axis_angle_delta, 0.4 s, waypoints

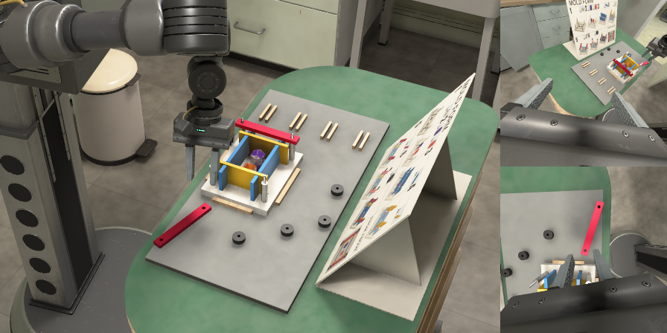R 392 -203 108, 2 -31 -95, -100 -6 0, 36. L 510 370 295, 43 -68 -59, -85 -53 0, 110. Base. Camera 821 -1314 1246, -21 70 -68, 96 28 -1

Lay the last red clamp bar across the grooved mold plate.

right position: -2.4 -5.4 -6.2; rotation: 0.03 -0.01 -1.00 29.8
left position: 0.0 0.0 0.0
base: 0.0 0.0 0.0
